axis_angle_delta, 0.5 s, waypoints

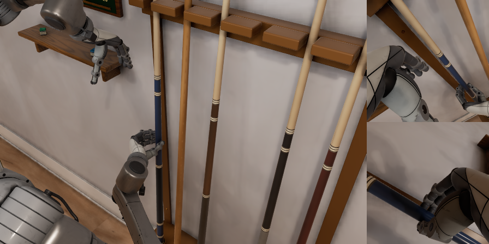R 635 -48 820, 98 -10 -16, 9 100 -4, 18, tips 16 33 134, 25 67 136, 8 66 139, -12 66 132. L 519 -3 1133, 0 0 -100, -100 0 0, 104, tips 9 10 133, 25 -112 135, 6 -113 135, -11 -113 131. Camera -60 -709 1625, 63 49 -60, 61 -79 -1

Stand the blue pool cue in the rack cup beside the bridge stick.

right position: -0.4 0.0 -0.1; rotation: 0.51 -0.63 0.58 0.1; gripper: 3.1; thumb: -0.1 -0.9 -0.1; index: 0.0 0.9 -0.1; middle: 0.0 0.8 -0.2; ring: 0.0 0.8 0.0
left position: 0.0 0.0 0.0
